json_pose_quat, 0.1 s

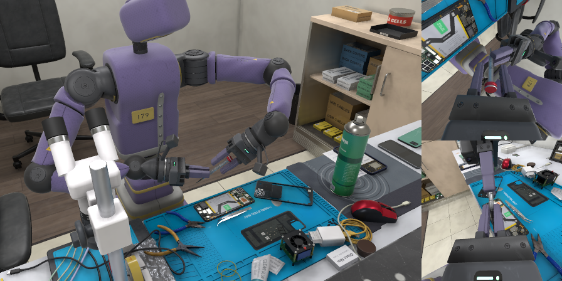R 306 64 99, 40 90 -15, 91 -41 1, 7. L 323 100 120, -31 -70 -65, -25 -60 76, 28. Camera 967 -290 666, -74 41 -53, 49 87 1
{"right": {"position": [0.306, 0.064, 0.099], "rotation": [0.354, -0.634, -0.415, -0.548], "gripper": 0.007}, "left": {"position": [0.323, 0.100, 0.120], "rotation": [0.411, 0.889, -0.182, -0.088], "gripper": 0.028}}

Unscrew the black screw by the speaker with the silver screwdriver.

{"right": {"position": [0.306, 0.063, 0.099], "gripper": 0.000}, "left": {"position": [0.319, 0.091, 0.111], "rotation": [0.411, 0.889, -0.182, -0.087]}}
